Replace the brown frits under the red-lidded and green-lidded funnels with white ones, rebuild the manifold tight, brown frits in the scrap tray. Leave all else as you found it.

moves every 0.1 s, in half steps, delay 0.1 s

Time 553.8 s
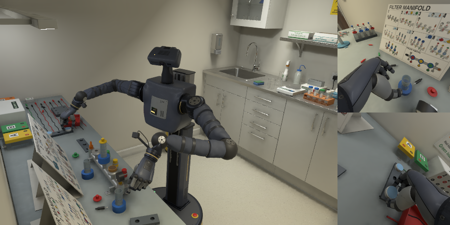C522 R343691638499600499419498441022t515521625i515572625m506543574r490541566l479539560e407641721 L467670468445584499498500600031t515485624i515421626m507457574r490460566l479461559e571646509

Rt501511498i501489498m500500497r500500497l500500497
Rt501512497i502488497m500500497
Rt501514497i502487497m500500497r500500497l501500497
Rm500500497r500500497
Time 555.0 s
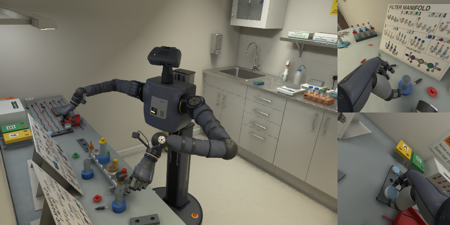C522 R344683638498600499419498442020t515522624i516571625m506543564r490541557l479540552e407640721 L467670468445584499498500600031t515485624i515421626m507457574r490460566l479461559e571646509

R518436474500498500500m500502499r500501499l500501499e483496489
R531424458500496500500e472488480
R545428444e463480473
R555438431500496500500e455472464
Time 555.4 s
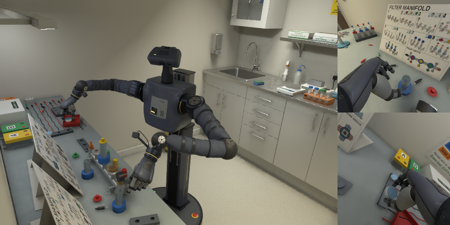C522 R349669631498600499420498441021t515522624i516571625m506545563r490542556l478541551e404639718 L467670468445584499498500600031t515485624i515421626m507457574r490460566l479461559e571646509

R561456420500494500500
R564472416
R567486413501496498500
R568496411501494498500
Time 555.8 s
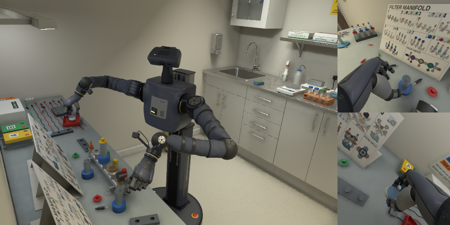C522 R362661614498600499421498438021t515522624i516571625m506545563r490542556l478541551e393632710 L467670468445584499498500600031t515485624i515421626m507457574r490460566l479461559e571646509

R568498411500494500500
R570500412500496500500
R570500412498496499500e456440404
R568500411498494499500e464440395
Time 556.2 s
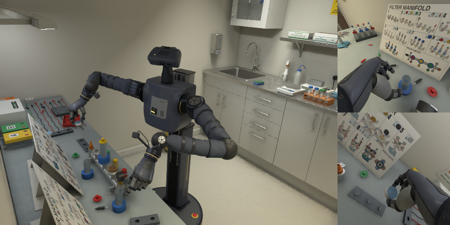C522 R377661594499600500424499435021t515522624i516571625m506545563r490542556l478541551e381621693 L467670468445584499498500600031t515486624i515421626m507457574r490460566l479461559e571646509

R568498411500494500500
R568500411500494500500
R568498411
R568500411498496499500e499462379
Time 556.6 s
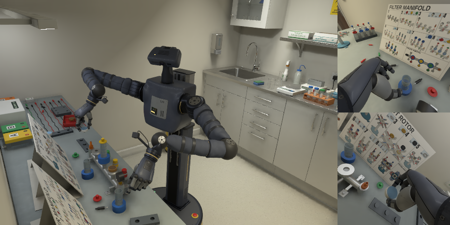C522 R392661575498600500426499432021t515522624i516571625m506545563r490542556l478541551e375609668 L467670468445584499498500600031t515485624i515421626m507457574r490460566l479461559e571646509

R570500412498494499500e510466381
R568500414500494500500t502513497r500501499l500501500
R566500417500496500500
R557504425498496499500
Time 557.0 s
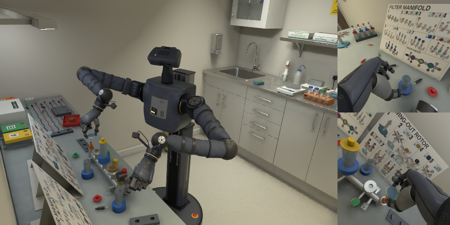C522 R407661556499600500429499430021t515522624i516571625m506545563r490542556l478542551e376602642 L467670468445584499498500600031t515486624i515421626m507457574r490460566l479461559e571646509

R539516451
R517528478
R504522495
hold
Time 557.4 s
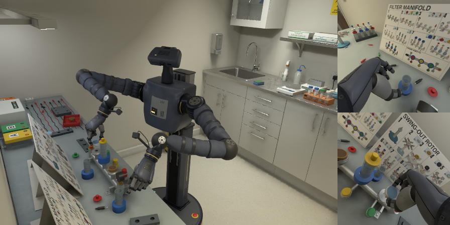C522 R414665547499600499430499429021t516522624i516571625m506545563r490543556l478542551e380602627 L467670468445584499498500600031t515485624i515421626m507457574r490460566l479461559e571646509

R499500502499498502500
hold
R500498500500500500500
hold
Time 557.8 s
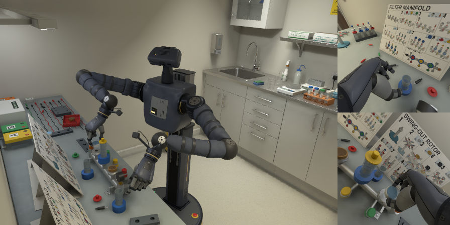C522 R414665547499600499430498428021t516522624i516571625m506545563r490543556l478542551e380603627 L467670468445584499498500600031t515485624i515421626m507457574r490460566l479461559e571646509

R500500500
R500512503
R500524503
R499528502
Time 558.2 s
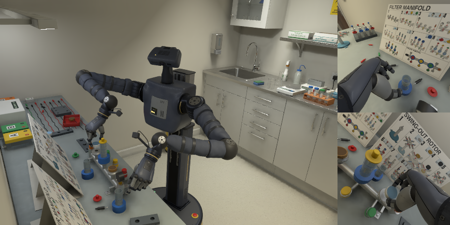C522 R414667547499600499430498428021t516522624i516571625m506545563r490543556l478542551e380603627 L467670468445584499498500600031t515485624i515421626m507457574r490460566l479461559e571646509

R498524499
R500518500
R500514500
R502512501
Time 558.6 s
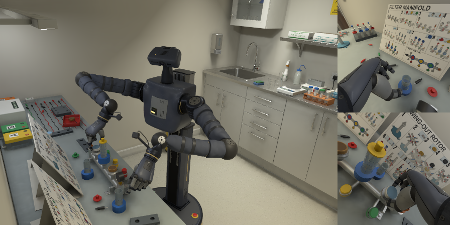C522 R413671547499600499430498428021t516522624i516571625m506545563r490543556l478542551e379606626 L467670468445584499498500600031t515485624i515421626m507457574r490460566l479461559e571646509

R500510500
R500506500
hold
hold
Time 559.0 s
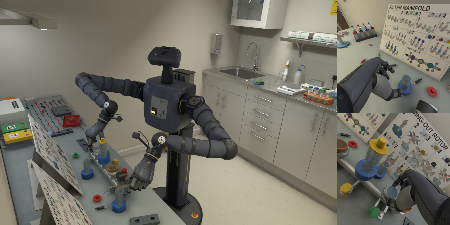C522 R413673547499600499430498429021t516522624i516571625m506545563r490543556l478542551e379607625 L467670468445584499498500600031t515485624i515421626m507457574r490460566l479461559e571646509

Rt500507499i500494499
R499500502500498500500t500499500i500499500
Rt500498500i500501500
R500496500500502500500t500497500i500503500
R500480497t500497500i500504500
R496464492t500496500i500505500m500499503r500499502l500499501e506476502
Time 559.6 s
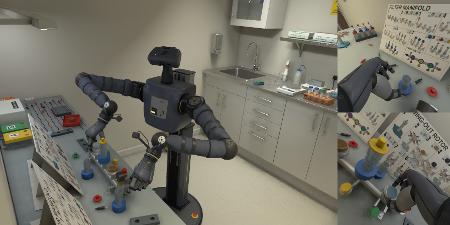C522 R413673547499600499430498428025t516520624i515573625m506545563r490543556l478542551e379607625 L467670468445584499498500600031t515485624i515421626m507457574r490460566l479461559e571646509

R483460466t500496500m500499506r500497503l501497503
R471464436m500500506r500498506l501498506
R461470411i500501500m500500506r500499504l500500504
R462474393i500501500m500499505l500500503
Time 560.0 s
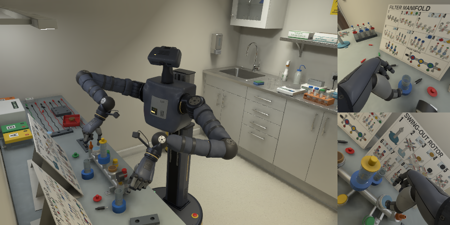C522 R410665540499600499430498429031t515515624i515578625m506544568r490540559l479540554e381603623 L467670468445584499498500600031t515485624i515421626m507457574r490460566l479461559e571646509

R484480385m500499504r500500502l500500502
R514484386
R552492399r500500502l500500502
R585496419m500500501r500500502
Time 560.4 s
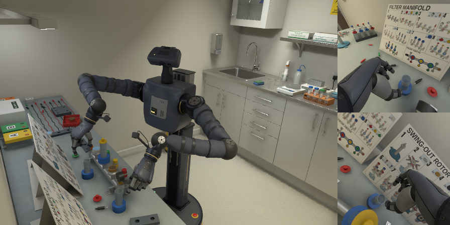C522 R406661516499600500430499429031t515515624i515578625m506543573r490540563l478540557e390604608 L467670468445584499498500600031t515485624i515421626m507457574r490460566l479461559e571646509

R610500452r500500502
R619500482r500500502
R614500501l501499501
R599504510
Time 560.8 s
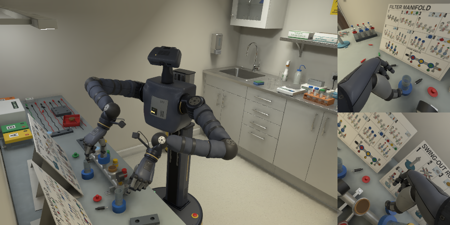C522 R428660504499600499430499429031t515515624i515579625m506543574r490540565l478540559e404604592 L467670468445584499498500600031t515485624i515421626m507457574r490460566l479461559e571646509

R564518510
R529530505
R506522502
R500508500e497514498
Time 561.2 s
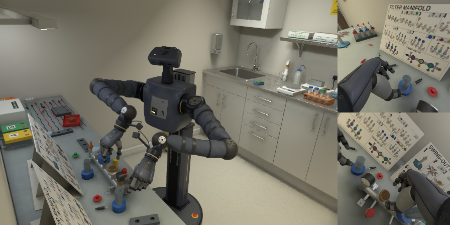C522 R443664506498600499430498429031t515515624i515579625m506543574r490540566l479539560e410604588 L467670468445584499498500600031t515485624i515421626m507457574r490460566l479461559e571646509

Re497506500
hold
hold
R499510502
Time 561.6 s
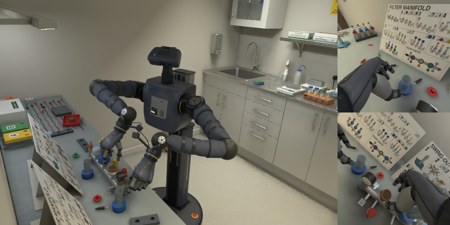C522 R443665506499600499430498429031t515515624i515579625m506543574r490540566l479539560e410606587 L467670468445584499498500600031t515485624i515421626m507457574r490460566l479461559e571646509

R499522502
R499530502
R502532501t500501500
R502528501t500505500i500495500m500500499r500500499l500500499e495526496
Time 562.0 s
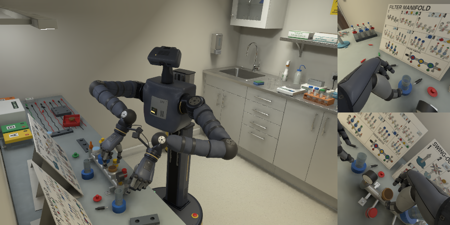C522 R442669506499600499430498429031t515515624i515579625m506543574r490540566l479539560e410607587 L467670468445584499498500600031t515485624i515421626m507457574r490460566l479461559e571646509

R499522502t500503500i500497500m500501500r499500500l500501500e494524498
R499512502500498500500t500509500i500493500m500500501r499500500l501500500e494514501
Rt499504500i500496500m500499500r500501500l501500500
R500500500t500501500i500498500m500499500
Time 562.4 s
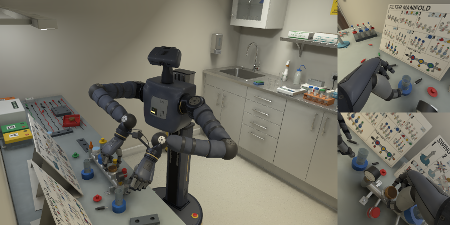C522 R443674506499600499430498428025t516520624i515574625m506544574r490540566l479539559e409612586 L467670468445584499498500600031t515485624i515421626m507457574r490460566l479461559e571646509

R500500500500502500500t500501500i500497500
Rt501507499i501493499m500501498r500500499l500500499
Rt501512498i501488498m500500497r500500497l500500497
Rt501513497i501488497m500500497
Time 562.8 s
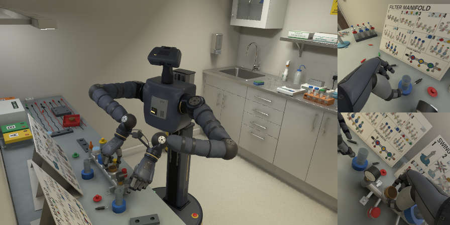C522 R443674506499600499430498429021t515521624i515572625m506543574r490541566l479539559e409612586 L467670468445584499498500600031t515485624i515421626m507457574r490460566l479461559e571646509

Rt501513497i501487497m500500497r500500497l501500497
Rm500500497r500500497 L501498498
R500496500m500500497l501501498 L509498492
R500494500m500500497r500500497l500500498 L521500483
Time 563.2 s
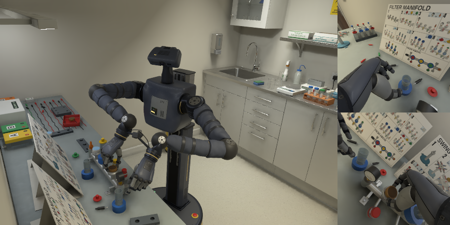C522 R443674506499600499430498429020t516523624i515571625m506543569r490540562l479539555e409612586 L467670468445584499498500600031t515485624i515421626m507457574r490460566l479461559e571646509

R500486500 L534500476
R500480500m500500497r500501497l500500498 L540498468
R499470502 L535498472
R499464502 L525500481
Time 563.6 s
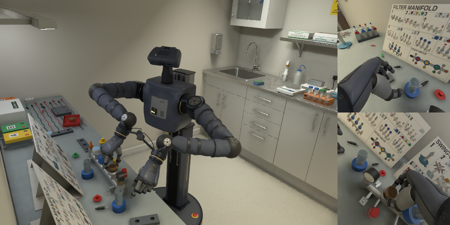C522 R443671506499600499430498429020t516523624i515571625m506543566r490541559l479540553e409610587 L473670462445584499498500600032t515486624i515421626m507457574r490460566l479461559e576645511

R496458505m500501498r499501499l500501499 L512500492
R494452511
R484436523500502500500
R477420535500506500500t500513497m500501499r500501499l500501499
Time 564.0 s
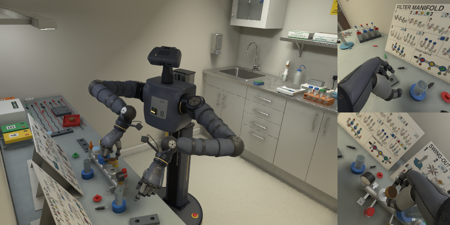C522 R442662507499600499430498429020t516523624i515571625m506544563r490542557l479541552e409606588 L476670460445584499498500600032t515485624i515421626m507457574r490460566l479461559e578644512

R472408544500506500500
R470406548500506500500
R466408552501506498500
R464414558501506498500
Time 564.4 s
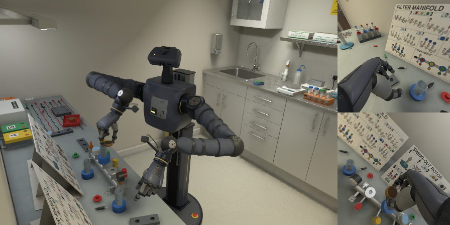C522 R436644516499600498427498432021t515523624i515571625m506545562r490543556l478542551e403596597 L476670460445584499498500600032t515485624i515421626m507457574r490460566l479461559e578644512

R458426566500508500500
R452438574502510501500
R447454583503510500500
R442470589501510498500
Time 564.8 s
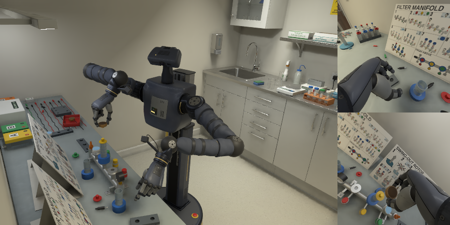C522 R427627530499600498423498436021t515523624i515571625m506545562r490543556l478542551e396588610 L476670460445584499498500600032t515485624i515421626m507457574r490460566l479461559e578644512

R439486592500512500500
R439496592502512501500
R439500592503512500500
R439500592501512498500e469506598
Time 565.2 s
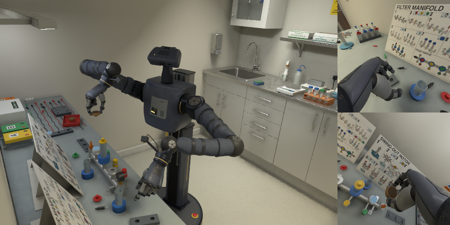C522 R415623550499600499418498443021t515523624i515571625m506545562r490543556l478542551e386588628 L476670460445584499498500600032t515485624i515421626m507457574r490460566l479461559e578644512

R441500594500512500500e478500605
R446500587503510500500e483508596
R466500555503506500500
hold
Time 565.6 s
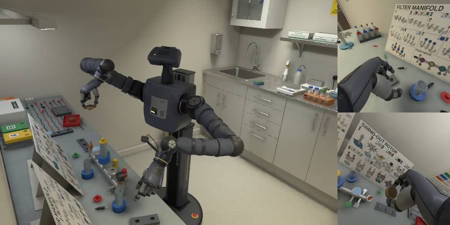C522 R402623569499600499414499450021t515523624i515571625m506545562r490543556l478542551e380590649 L476669460445584499498500600032t515485624i515421626m507457574r490460566l479461559e578644512

hold
hold
hold
L500498503
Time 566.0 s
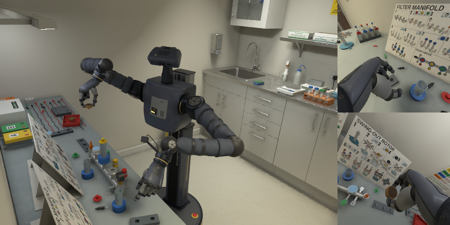C522 R401623571499600500413499451021t515523624i515571625m506545562r490543556l478542551e380590652 L476670460445584499498500600032t515485624i515421626m507457574r490460566l479461559e578644512

R498498503 L500498503
hold
hold
hold
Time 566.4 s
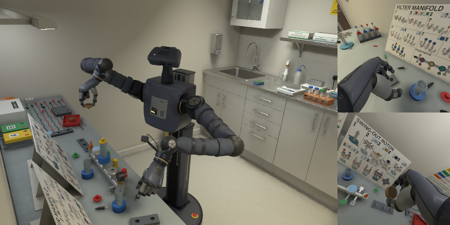C522 R400623572499600500413499451021t515523624i515571625m506545562r490543556l478542551e380590652 L476669460445584499498500600032t515485624i515421626m507457574r490460566l479461559e578644512

hold
R473500540500506500500
R448500579500510500500
R439500597498512499500 L499498504
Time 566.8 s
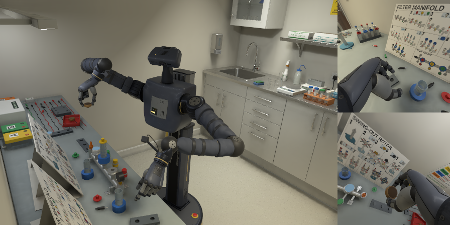C522 R397623577499600500412499453021t515523624i515571625m506545562r490543556l478542551e379592655 L477670460445584499498500600032t515485624i515421626m507457574r490460566l479461559e578644512

R440500598500512500500
R440500595502512501500
R441500591502512501500
R441500591501512498500
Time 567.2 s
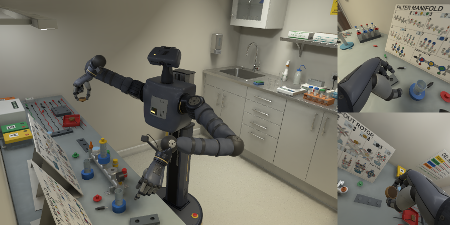C522 R384623598499600499408499461021t515523624i515571625m506545562r490543556l478542551e378602676 L476669460445584499498500600032t515485624i515421626m507457574r490460566l479461559e578644512

R441500594501510498500
R441500594500510500500 L499498502
R441500594502512501500
R439498592502512501500
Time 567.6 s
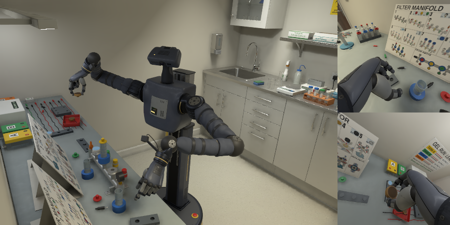C522 R371623618500600499405500468021t515523624i515571625m506545562r490543556l478542551e382614693 L476669460445584499498500600032t515485624i515421626m507457574r490460566l479461559e578644512

R441500591502512501500
R441510591500512500500
R442522589500512500500
R446538585500510500500e537558540
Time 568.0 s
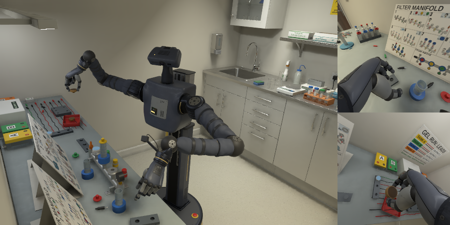C522 R358625638500600499403500477021t515523624i515571625m506545562r490543556l478542551e389625705 L476669460445584499498500600032t515485624i515421626m507457574r490460566l479461559e578644512

R451554578502510501500e540562537
R458572566502508501500
R465586557502508501500
R471594549500506500500
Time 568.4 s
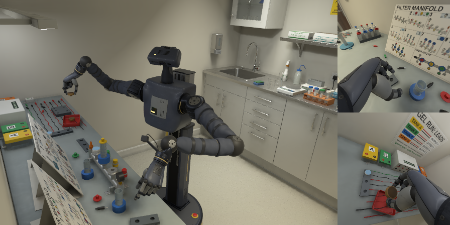C522 R347638654500600500401500484021t515523624i515571625m506545562r490543556l478542551e398638714 L476669460445584499498500600032t515485624i515421626m507457574r490460566l479461559e578643512

R475596541500506500500e553546529
R475598539e549546521
R475598539500504500500e549538521
R477594535500506500500e546528519
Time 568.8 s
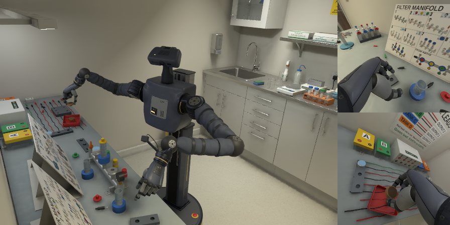C522 R342659663501600500401501487021t515523624i515571625m506545562r490543556l478542551e410648720 L476669460445584499498500600032t515485624i515421626m507457574r490460566l479461559e578644512

R481586531e537522514
R488566518e528516510
R497546508e519514505
R500522500499502502500e510506503
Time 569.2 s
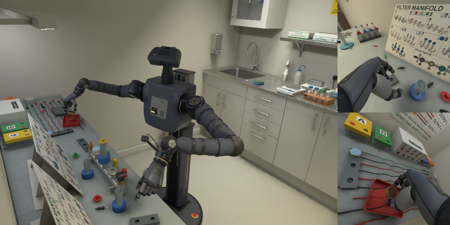C522 R338676669501600500401501489021t515523624i515571625m506545562r490543556l478542551e418653724 L476669460445584499498500600032t515485624i515421626m507457574r490460566l479461559e578644512

R500508500
hold
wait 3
R501498498 L500500497
Rt499512497i502487497
